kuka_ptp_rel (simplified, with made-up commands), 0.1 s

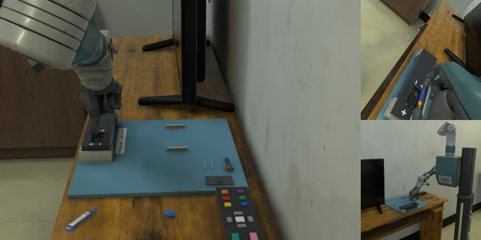R joints 75 50 -109 120 64 -33 2, 384 -30 69, 0 0 -100, 25 97 0, 25, tips 16 19 107, 16 74 107, 7 45 65, -10 41 58, -22 42 53. Torso joints 625. Base. Camera 253 -1047 516, 27 88 -39, 95 -30 -1

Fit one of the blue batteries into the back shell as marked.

PTP_REL {A1 -0.65, A2 -0.19, A3 0.01, A4 -0.21, A5 -0.85, A6 0.17, A7 0.38}
GRIP(9.8)
